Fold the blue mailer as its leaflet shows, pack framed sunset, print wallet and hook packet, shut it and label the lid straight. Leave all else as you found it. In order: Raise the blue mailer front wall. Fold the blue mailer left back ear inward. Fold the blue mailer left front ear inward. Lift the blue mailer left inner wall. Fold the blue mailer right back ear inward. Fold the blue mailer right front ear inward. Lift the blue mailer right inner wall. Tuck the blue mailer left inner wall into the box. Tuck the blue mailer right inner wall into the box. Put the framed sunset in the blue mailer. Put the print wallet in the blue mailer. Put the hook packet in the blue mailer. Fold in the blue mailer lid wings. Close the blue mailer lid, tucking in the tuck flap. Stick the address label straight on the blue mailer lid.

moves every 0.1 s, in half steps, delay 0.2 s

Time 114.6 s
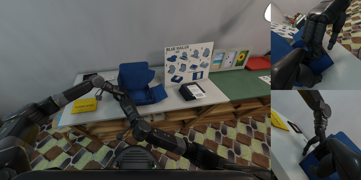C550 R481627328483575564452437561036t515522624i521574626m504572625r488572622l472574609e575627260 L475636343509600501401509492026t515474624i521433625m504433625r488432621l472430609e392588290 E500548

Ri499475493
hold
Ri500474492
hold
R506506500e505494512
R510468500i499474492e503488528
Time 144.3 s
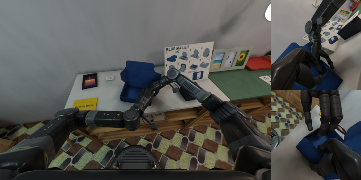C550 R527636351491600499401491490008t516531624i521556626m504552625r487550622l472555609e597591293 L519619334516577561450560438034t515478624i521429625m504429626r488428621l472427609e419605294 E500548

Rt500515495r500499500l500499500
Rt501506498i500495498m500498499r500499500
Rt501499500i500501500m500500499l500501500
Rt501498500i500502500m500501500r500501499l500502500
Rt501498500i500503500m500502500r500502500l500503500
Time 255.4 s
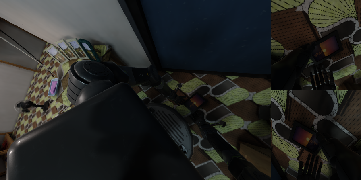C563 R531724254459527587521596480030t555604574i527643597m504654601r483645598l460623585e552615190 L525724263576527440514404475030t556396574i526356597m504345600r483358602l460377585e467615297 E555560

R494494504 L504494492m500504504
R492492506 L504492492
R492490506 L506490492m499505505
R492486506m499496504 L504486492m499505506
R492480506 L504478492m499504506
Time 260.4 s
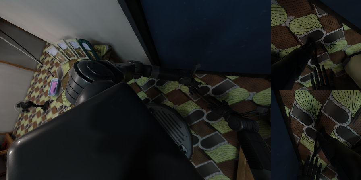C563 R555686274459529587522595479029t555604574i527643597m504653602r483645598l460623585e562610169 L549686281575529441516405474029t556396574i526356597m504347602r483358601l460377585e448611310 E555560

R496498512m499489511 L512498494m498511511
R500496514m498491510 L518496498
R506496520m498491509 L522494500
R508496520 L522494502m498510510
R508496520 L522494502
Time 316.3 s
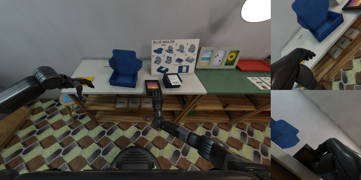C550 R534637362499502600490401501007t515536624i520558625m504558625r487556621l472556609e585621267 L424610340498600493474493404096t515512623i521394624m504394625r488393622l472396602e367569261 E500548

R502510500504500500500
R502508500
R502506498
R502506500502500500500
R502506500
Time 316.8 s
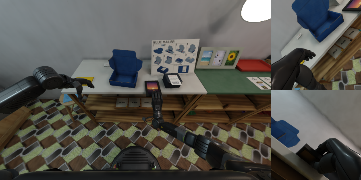C550 R534640362499499600490401499007t515536624i520558625m504558625r487556621l472556609e582622268 L424610340498600493474493404096t515512623i521394624m504394625r488393622l472396602e367569261 E500548

R502506500
R502504498502502500500
R502502498
R502502498502500500500i500485494m500494497
hold
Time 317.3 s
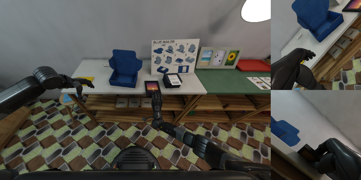C550 R534642362499498600490401497007t515536624i520558625m504558625r487556621l472556609e580623268 L424610340498600493474493404096t515512623i521394624m504394625r488393622l472396602e367569261 E500548

hold
R502500500
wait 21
R502498500t500515495i499489496m500496498
Rt500504499i500497499m500499500r500499500
R502496500t500499500i500501500m500501500r500501500l500501500
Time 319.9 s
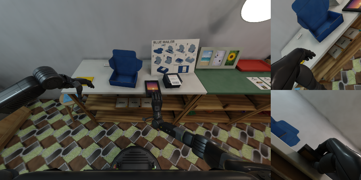C550 R534642362499497600490401497007t515536624i521559625m504558625r487556621l472556609e580623269 L424610340498600494474493404096t515512623i521394624m504394625r488393622l472396602e367569261 E500548

Rt500499500i500501500m500501500r500502500l500502500
R502498500t500498500i500502500m500502500r500502500l500503500
R502498496t500501500i500499500m500500499r500500499l500501500
R501498480t500497500i500503500m500503500r500503500l500503500
R500498462t500491500i500509500m500509500r500509500l501509500
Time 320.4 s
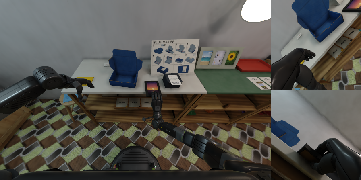C550 R534642362499497600490401497012t515533625i521561625m504560626r487558622l472558609e580623269 L424610340498600493474493404096t515512623i521394624m504394625r488393622l472396602e367569261 E500548

R500498450t500485499i500515500m500513500r500512500l499516500
R500500446t500489499i500511500m500511500r500510500l500514500
R500500448t500494500i500505500r500509500l500509500
R500500452l501504500
R501498468m500501500
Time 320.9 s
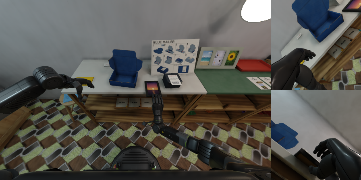C550 R534642352499497600490401497039t515520624i521575625m504573625r487571621l472574609e584623263 L424610340498600493474493404096t515512623i521394624m504394625r488393622l472396602e367569261 E500548

hold
hold
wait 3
R500500500
hold
hold
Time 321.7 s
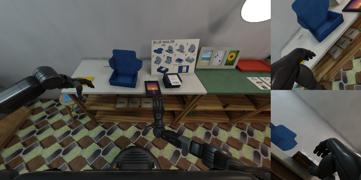C550 R534642347499497600490401497041t515519625i521575625m504574625r487575621l473577609e587624259 L424610340498600493474493404096t515512623i521394624m504394625r488393622l472396602e367569261 E500548

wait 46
R501490472t500499500i500501500m500501500r500501500l500501500
R499480442t500494500i500507500m500507500r500507500l500506500
R498474422t500491500i500510500m500510500r500510500l500508500
R499474426
R500482450l500504500
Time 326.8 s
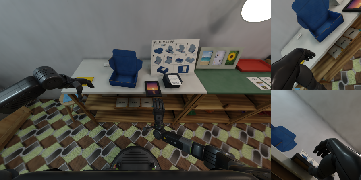C550 R534640342499497600490401497044t515517625i521577625m504576625r487577621l473579609e590623256 L424611340498600493474493404096t515512623i521394624m504394625r488393622l472396602e367569261 E500548

Ri500501500
hold
Rt500499500l500501500
hold
hold
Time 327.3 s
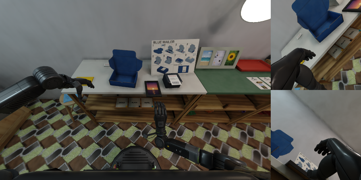C550 R534637332499497600490401497059t515510625i521584625m504584625r487585621l472586609e594622251 L424610340498600494474493404096t515512623i521394624m504394625r488393622l472396602e367569261 E500548

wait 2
R504498502498502502500
R510494508498506502500
R521492513496510504500e506496506
R531488521496514504500e508492510
R541486526494518504500e510492510
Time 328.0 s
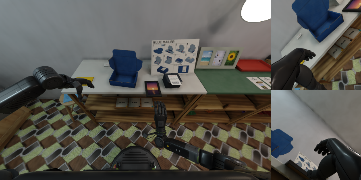C550 R535637333501497600490400498060t515509625i521584625m504584625r487585621l472587609e594622250 L424610340498600494474493404096t515512623i521394624m504394625r488393622l472396602e367569261 E500548

R552482532492524506500e512490507
R560480533488528509500e514490509
R566478535486530511500e517488511
R572478537484532511500e517486511
R578478536481534513500e519484511
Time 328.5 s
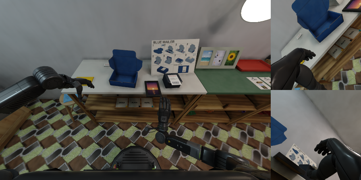C550 R545633340517504598495400505060t515509625i521584625m504584625r487585621l472587609e597620253 L424610340498600494474493404096t515512623i521394624m504394625r488393622l472396602e367569261 E500548

R580478534479534513500e521482513
R579480530475536515500e523480515
R577482526471534515500e523480515
R571484523465532518500e523478515
R565488517463528520500e525476513
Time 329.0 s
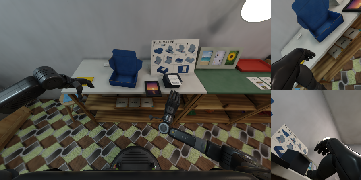C550 R564629348542523588508403521060t515509625i521584625m504584625r487585621l472587609e601616256 L424610340498600493474493404096t515512623i521394624m504394625r488393622l472396602e366569261 E500548

R557492511457522520500e525474513
R550504506451518514500e524474509
R546522500440512509500e522478503
R544542496430506505500e518484497
R538552490426496503500e518486491
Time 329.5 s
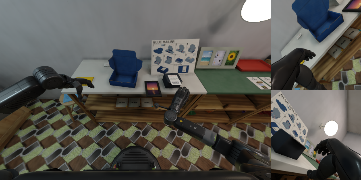C550 R579628352554555564528417549060t515509625i521584625m504584625r487585621l472587609e607610259 L424610340498600494474493404096t515512623i521394624m504394625r488393622l472396602e366569261 E500548

R529552485426488505500e518486489
R517544479430480507500e517486487
R507534478434474509500e517486487
R497524478441466513500e516486489
R489514478449462516500e518486489
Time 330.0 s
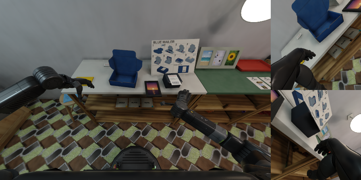C550 R587641348552582524525459587060t515509625i521584625m504584625r487585621l472587609e612606258 L424610340498600493474493404096t515512623i521394624m504394625r488393622l472396602e366569261 E500548

R487498479459462520500e519482487
R489476478469468523500e523476487
R499450478479478527500e529466485
R503434476487486529500e533460482
R503424476491492526500e533458484
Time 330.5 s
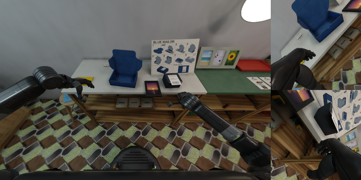C550 R585643342538593501499499600060t515509625i521584625m504584625r487585621l472587609e616602255 L424610340498600494474493404096t515512623i521394624m504394625r488393622l472396602e366569261 E500548

R497420474493492526500e531456487
R493420474495492524500e527458487
R489424472495490520500e525460487
R487430473497488518500e520464489
R485438473497488516500e518466489
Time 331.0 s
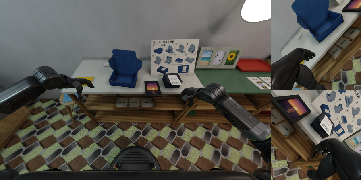C550 R584625336517598496489506599060t515509625i521584625m504584625r487585621l472587609e624592252 L424610340498600493474493404096t515512623i521394624m504394625r488393622l472396602e366569261 E500548

R485444475497488514500
R485450477496490510500
R487458481498492508500
R489466482498492506500
R491476486498494504500
